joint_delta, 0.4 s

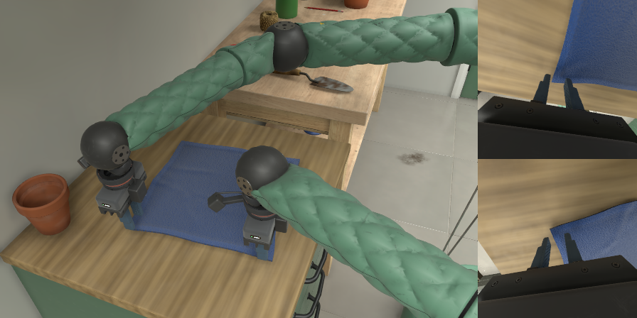R joints 90 26 -91 54 88 -94 68, 1033 -259 55, -6 -7 -100, -64 -77 9, 28. L joints 87 20 -86 88 -89 90 -151, 812 -74 56, -5 -7 -100, -64 -77 8, 28. Torso joints 606. Camera 1046 425 733, -27 -72 -64, -92 38 -4

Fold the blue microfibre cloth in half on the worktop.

R493499501497496505499500 L494499497500495495500500
